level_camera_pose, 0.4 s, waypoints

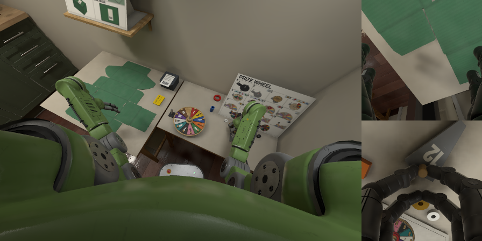R 363 766 299, 0 100 0, -98 0 -20, 6, tips 19 -10 147, 18 13 146, -18 6 144, -18 -6 144. L -455 647 341, 0 100 0, 81 0 58, 126, tips 18 74 147, 18 -74 147, -18 -74 147, -18 74 147. Base. Camera 794, 0 90 43, 100 0 0
R591691325500600500402500480006t500500500i500500500m500500500r500500500 L386662335500600500581500558126t500500500i500500500m500500500r500500500 B500500500

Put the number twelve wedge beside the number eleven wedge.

R578682332501600502404501471000t500511495i500483493m500491496r500509496
